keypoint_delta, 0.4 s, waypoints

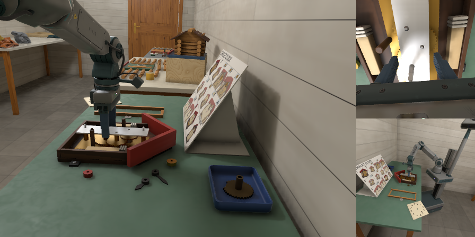R -187 305 721, 0 100 1, -2 1 -100, 66. Base. Camera 1186, 2 35 94, 100 -5 0

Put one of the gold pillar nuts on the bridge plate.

R503433498500499501500499501 B500500500
